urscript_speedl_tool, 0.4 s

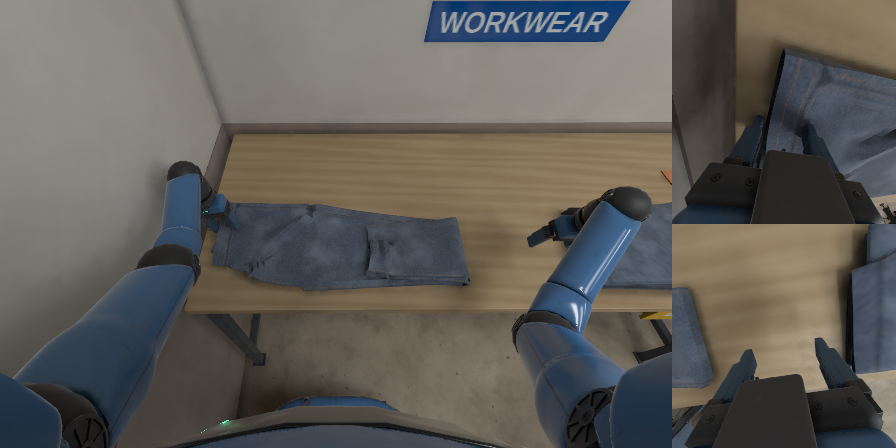R 561 687 429, 0 97 24, 100 0 1, 84. L -341 782 543, 17 99 0, 99 -17 1, 57. Base. Head 0 55. Camera 1600, 0 82 58, 100 0 0

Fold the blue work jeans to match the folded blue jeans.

speedl(in_tool([0.000, 0.000, 0.000, 0.00, 0.00, 0.00]), a=5) # right
rq_move(27) # right
speedl(in_tool([0.001, 0.009, 0.002, 0.00, 0.00, -0.01]), a=5) # left
rq_move(122) # left
set_base([0.000, 0.001, 0.002])
set_head([0.00, 0.00])
